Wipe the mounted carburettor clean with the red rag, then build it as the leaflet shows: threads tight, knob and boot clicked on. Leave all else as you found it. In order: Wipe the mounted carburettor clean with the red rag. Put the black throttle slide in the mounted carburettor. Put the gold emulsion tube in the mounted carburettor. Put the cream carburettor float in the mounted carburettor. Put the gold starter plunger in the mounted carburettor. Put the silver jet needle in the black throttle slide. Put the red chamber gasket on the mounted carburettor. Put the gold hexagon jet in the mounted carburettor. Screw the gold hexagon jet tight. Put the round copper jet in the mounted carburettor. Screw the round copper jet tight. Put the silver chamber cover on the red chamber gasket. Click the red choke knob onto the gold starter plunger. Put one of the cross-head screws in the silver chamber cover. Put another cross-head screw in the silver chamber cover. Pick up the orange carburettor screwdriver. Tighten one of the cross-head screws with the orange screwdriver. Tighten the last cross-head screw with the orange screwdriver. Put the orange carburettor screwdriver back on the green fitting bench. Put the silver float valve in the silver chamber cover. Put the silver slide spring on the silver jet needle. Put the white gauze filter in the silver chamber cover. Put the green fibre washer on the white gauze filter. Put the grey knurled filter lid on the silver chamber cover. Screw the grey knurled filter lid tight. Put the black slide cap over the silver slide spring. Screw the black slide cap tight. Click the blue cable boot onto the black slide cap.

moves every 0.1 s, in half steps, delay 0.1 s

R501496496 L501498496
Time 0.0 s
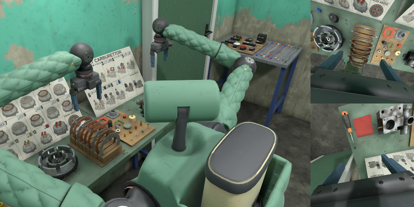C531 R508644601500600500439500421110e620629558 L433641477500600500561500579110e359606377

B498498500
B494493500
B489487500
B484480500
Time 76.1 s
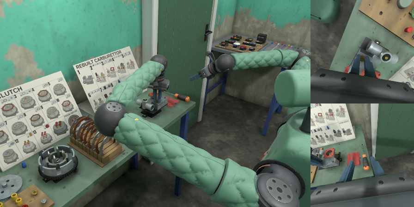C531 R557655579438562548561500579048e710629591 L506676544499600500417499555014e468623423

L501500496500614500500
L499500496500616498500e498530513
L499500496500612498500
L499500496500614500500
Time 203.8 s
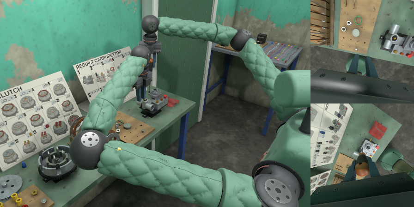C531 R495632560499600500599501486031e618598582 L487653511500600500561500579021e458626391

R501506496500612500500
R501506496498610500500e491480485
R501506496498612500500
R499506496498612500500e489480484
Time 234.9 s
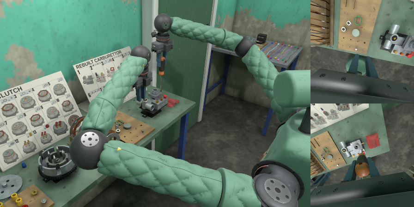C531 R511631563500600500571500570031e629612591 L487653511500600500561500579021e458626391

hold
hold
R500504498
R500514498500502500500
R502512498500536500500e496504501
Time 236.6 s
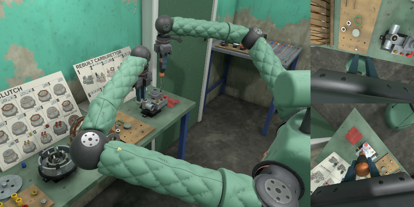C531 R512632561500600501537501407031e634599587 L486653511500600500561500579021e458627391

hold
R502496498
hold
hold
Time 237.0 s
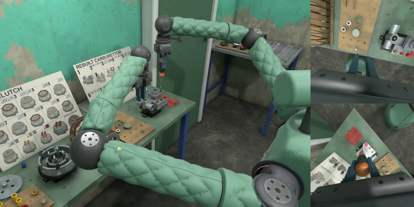C531 R512632562500600501535501406031e634599587 L487653511500600500561500579021e458626391

R502490498
R500484498500492500500
R500486498500452500500
R500492500500410500500e479526508
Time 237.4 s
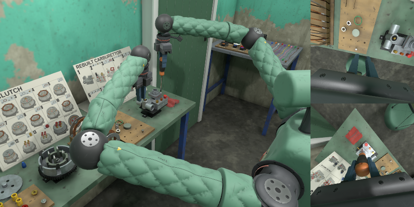C531 R512630562500600501549501413031e634600587 L487653511500600500561500579021e458626391

R500498502502390498500e479530508
R500496502502390498500
R498498500500386498500e475534508
R498496500500386500500
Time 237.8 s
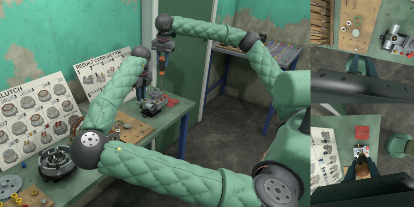C531 R511631563500600501597500477031e631605589 L487653511500600500561500579021e458626391

R498496498500388500500e477528506
R498498498500390500500
R497496496500416500500
R499498496500462500500
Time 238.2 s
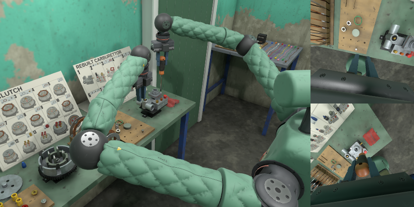C531 R511631563500600501586500551031e629611591 L487653511500600500561500579021e458626391

Re487500496
hold
hold
hold
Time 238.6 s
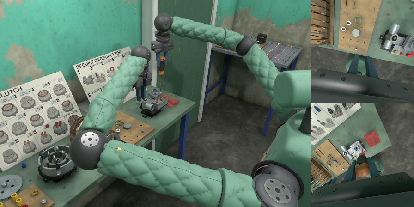C531 R511630563500600501584500554031e629610590 L487653511500600500561500579021e458626391

R499508496
R501516496500506498500
R502512498500542498500
R504506497500582500500e495494497
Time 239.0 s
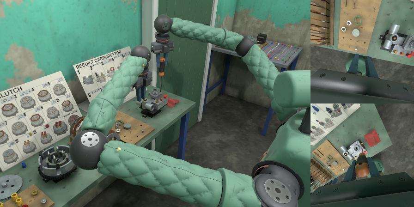C531 R511632563500600500591500542031e630610591 L487653511500600500561500579021e458626391

R504506497500602500500
R504504497500608500500e497486494
R504504497500604498500e496478491
R503504495500606498500
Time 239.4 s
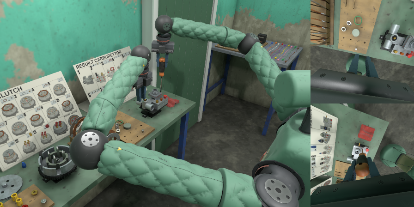C531 R512632563500600500595500468031e632605589 L487653511500600500561500579021e458626391

R503504495500606500500e494482491
R501504496500606500500
R501504496500608500500e492480489
R501504494500610500500
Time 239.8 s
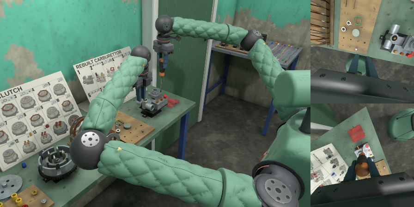C531 R512632562500600500546500411031e634600587 L487653511500600500561500579021e458626391

R499504494500610500500e492478487
R499504494500608500500
R499504496500610500500e494476487
R499504496498612500500
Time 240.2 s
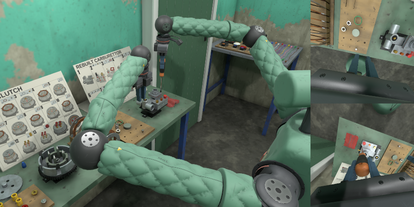C531 R512632561500600501470501405031e635594584 L487653511500600500561500579021e458626391

R499504496500610500500e491476485
R497504496500612500500
R497504496500612500500e488472480
R498504498500612500500
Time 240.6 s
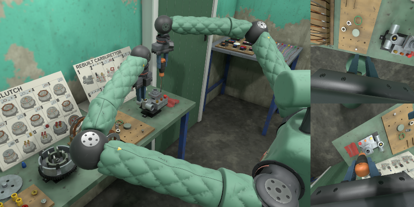C531 R511632561500600500412500453031e636587581 L487653511500600500561500579021e458626391

R498504498500614500500e488472480
R498504500500616500500e488468478
R498504500500616500500
R498504500500614500500e487470474
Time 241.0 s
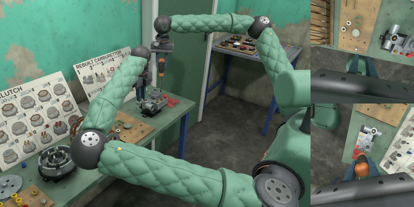C531 R510632561500600500404500529032e636580576 L487653511500600500561500579021e458626391

R498504502500616500500
R500504502500610500500e487468472
R500504500502570500500
R502504500502530500500
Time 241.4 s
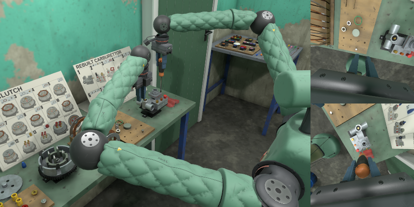C531 R510632561501600500442500581034e637573571 L487653511500600500561500579021e458626391

R502504500500512500500
hold
R502502500
R502492500
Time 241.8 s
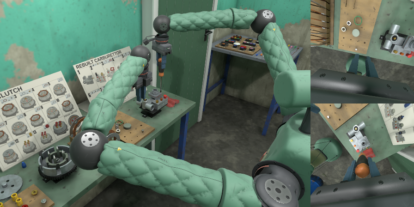C531 R510632561501600500444501583033e637573571 L487653511500600500561500579021e458626391

R502484500500498502500
R504482497502460502500
R505486493502416502500e484532523
R505496493500392500500e481542528
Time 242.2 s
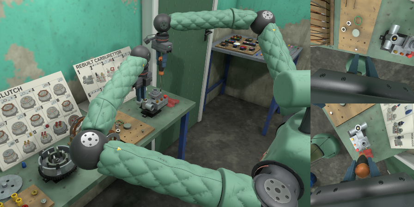C531 R510630561500600501422500562033e637575573 L487653511500600500561500579021e458626391

R503498495500388498500
R504498497500390498500e479548528
R504498497500390500500e480544526
R506496497500388500500e482544524
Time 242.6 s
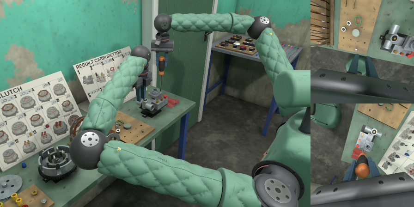C531 R511631561500600500401500484033e637584579 L486653511500600500561500579021e458626391

R506496497500388500500e480542522
R504496499500388498500
R504498499500388498500e479540518
R504498499500390500500
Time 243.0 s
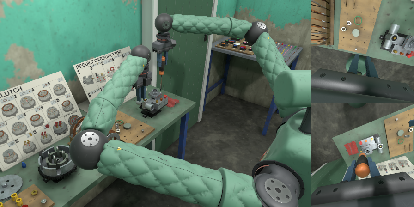C531 R512631561501600500447500415033e635592583 L487653511500600500561500579021e458626391

R502496500500390500500e480538516
R502498502500388500500e478536514
R502496500500388500500
R502496500500388500500e478536512
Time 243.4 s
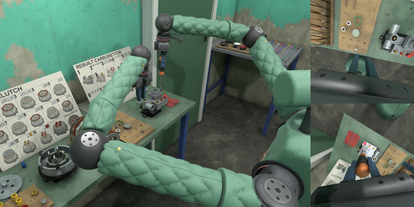C531 R512630562500600500527500404033e634599587 L487653511500600500561500579021e458626391

R500498500500396500500
R500496500500436500500
hold
R499496496502496500500
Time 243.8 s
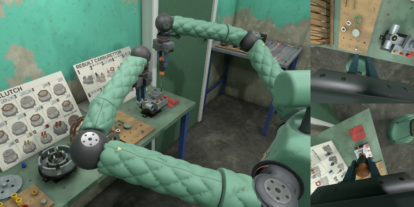C531 R512631563500600500570500428033e633603588 L487653511500600500561500579021e458626391

hold
R501496496500500500500
R502498498
R500508498e488506500
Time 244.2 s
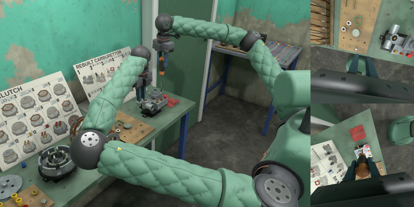C531 R512631562500600500570500429033e633603588 L487653511500600500561500579021e458626391

R500516498500506500500e488506500
R499510496500542500500e489500498
R501506496500578500500e491492494
R501504494500598500500
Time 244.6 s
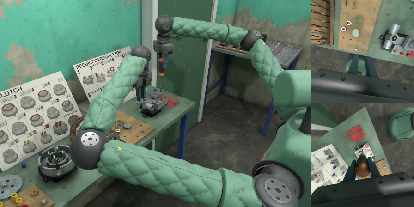C531 R512632562500600500547500412033e634601588 L487653511500600500561500579021e458626391

R501504496500604500500e494484491
R501504496498608498500
R501504496498608498500e494476487
R501504494500606498500
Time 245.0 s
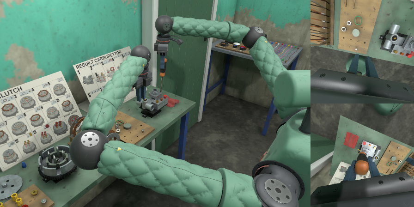C531 R512632562500600500475500403029e635595585 L487653511500600500561500579021e458626391

R501506494500606498500e489476486
R501504494500606498500
R499504496498606500500e489478484
R499504496498606500500
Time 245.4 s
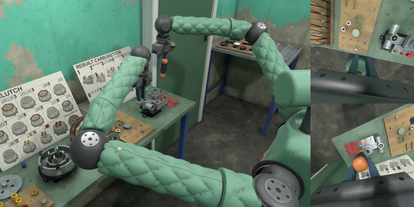C531 R511632561500600500416500445031e636589582 L486653511500600500561500579021e458626391

R499504496500608500500e487474482
R499504496500604500500
R497502496500604500500e486472478
R500496498500580500500
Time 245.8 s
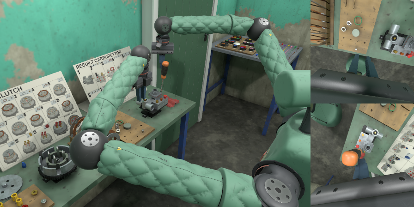C531 R511634561500600500402500520000e637582578 L486653511500600500561500579021e458626391

R501494496500538500500
R502496498
hold
R502496498500500500500
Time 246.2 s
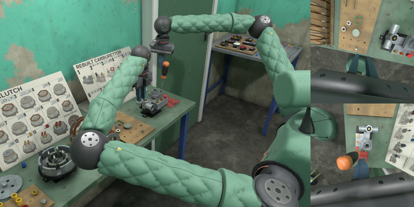C531 R511633561500600500407500536000e637581577 L487653511500600500561500579021e458626391

R500474498
R498444502
R498424500502494500500e479484483
R500422498502488500500e476482482
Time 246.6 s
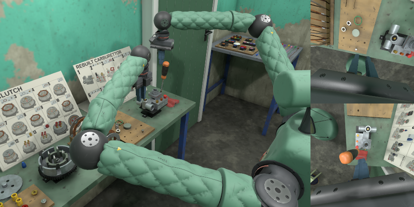C531 R510624562500600500406500534000e637578575 L487653511500600500561500579021e458626391

R501444494504474499500e478494490
R505474491508458499500e480506500
R508496488509448496500e483512505
R510500486508448497500e487514506
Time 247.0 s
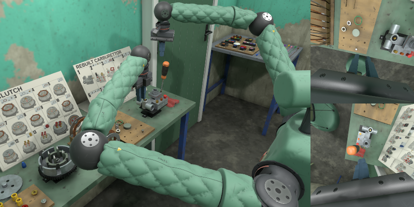C531 R511617560501600505400500507000e636577573 L486653511500600500561500579021e458626391

R512500486508448497500e489514508
R511498484510446498500e489514508
R509498484510446498500e489514508
R509500484508448497500e490516510
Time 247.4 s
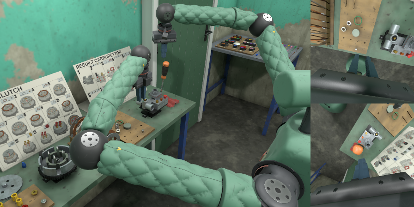C531 R513617557499599512406503467000e637578575 L487653511500600500561500579021e458626391

R509500484508448497500e492516510
R509500484508448497500e494516509
R509500482510448498500e494516509
R509498484510448498540e496516511
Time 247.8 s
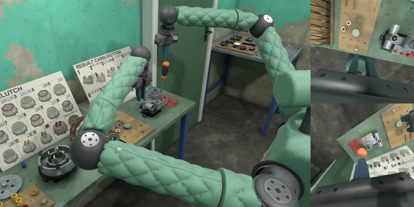C531 R515618554496598517426508434000e639580577 L487653511500600500561500579021e458626391

R509498484508448497540e496518511
R509500482508446497540e496518511
R506500487508456497540
R504498489506468499522
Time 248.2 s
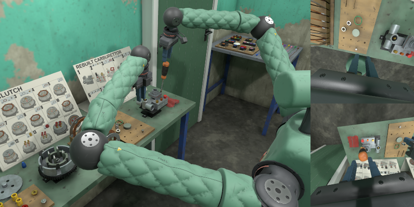C531 R516618552491598520455514412053e641582579 L487653511500600500561500579021e458626391

R505498491502482500500
hold
R502496498500498500500
hold
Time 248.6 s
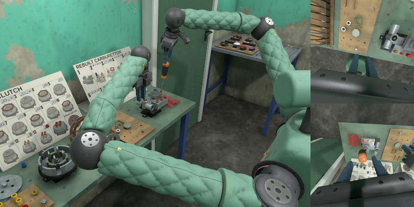C531 R517618551489597520463515408056e641583579 L487653511500600500561500579021e458626391

hold
R498516500
R497534505
R495544507e486520511
